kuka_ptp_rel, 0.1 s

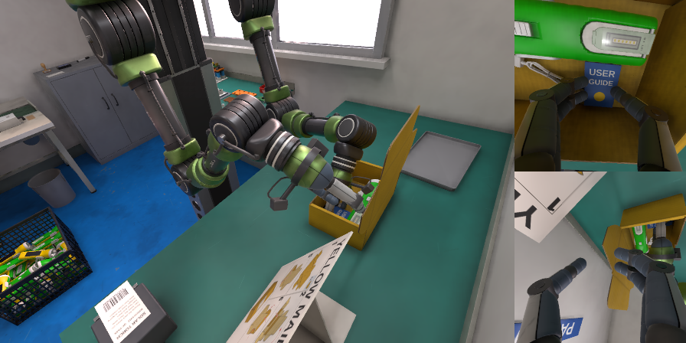R joints 3 14 125 10 -73 -150, 625 -162 258, 45 46 -77, -88 35 -31, 40, tips 0 -29 145, 12 28 146, -12 28 146. L joints -18 16 93 37 -92 118, 539 0 29, 0 0 -100, 4 -100 0, 32, tips 0 24 145, 12 -25 147, -12 -25 147. Torso joints 585. Base. Camera 745 -477 602, -57 52 -63, 74 66 -12

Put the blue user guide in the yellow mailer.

R: PTP_REL {A1 -0.02, A2 0.03, A3 -0.06, A4 -0.02, A5 0.01, A6 0.01}
L: PTP_REL {A1 0.02, A2 0.03, A3 -0.06, A4 0.02, A5 0.01, A6 -0.02}
L: GRIP(16.8)
